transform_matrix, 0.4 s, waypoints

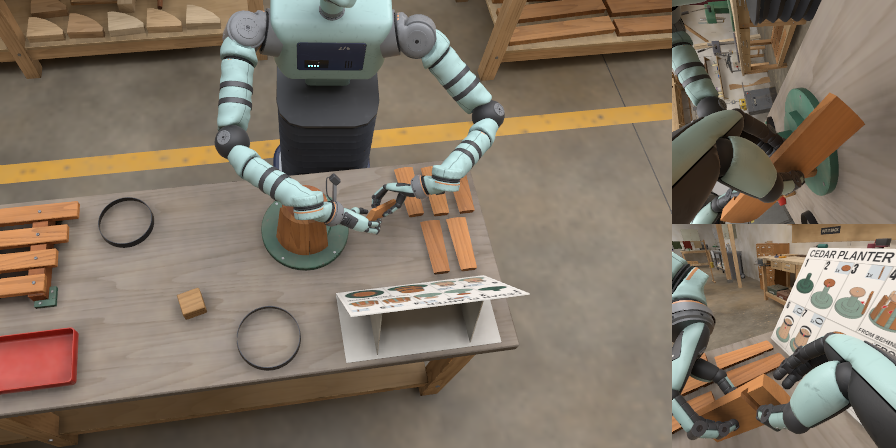R 548 99 978, -50 52 -70, 72 70 1, 29, tips 13 18 105, 18 60 106, 4 60 105. L 502 138 922, 56 -48 -68, 62 78 -5, 11, tips 13 -29 103, 18 -53 105, 4 -54 105. Base. Camera 1271 -78 2381, -45 5 -89, 3 100 4
right matrix: -0.489 0.716 -0.498 0.548 0.495 0.698 0.518 0.099 0.718 0.007 -0.696 0.978; gripper: 0.029; thumb: 0.013 0.018 0.105; index: 0.018 0.060 0.106; middle: 0.004 0.060 0.105
left matrix: -0.554 0.618 0.558 0.502 0.393 0.785 -0.479 0.138 -0.734 -0.046 -0.678 0.922; gripper: 0.011; thumb: 0.013 -0.029 0.103; index: 0.018 -0.053 0.105; middle: 0.004 -0.054 0.105
base: 0.000 0.000 0.000

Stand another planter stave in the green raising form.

right matrix: -0.489 0.716 -0.498 0.546 0.495 0.698 0.518 0.101 0.718 0.006 -0.696 0.977; gripper: 0.020; thumb: 0.013 0.024 0.105; index: 0.018 0.054 0.106; middle: 0.004 0.055 0.105
left matrix: -0.553 0.618 0.558 0.502 0.393 0.785 -0.479 0.138 -0.734 -0.045 -0.677 0.923; gripper: 0.000; thumb: 0.015 -0.041 0.099; index: 0.017 -0.044 0.102; middle: 0.004 -0.048 0.102
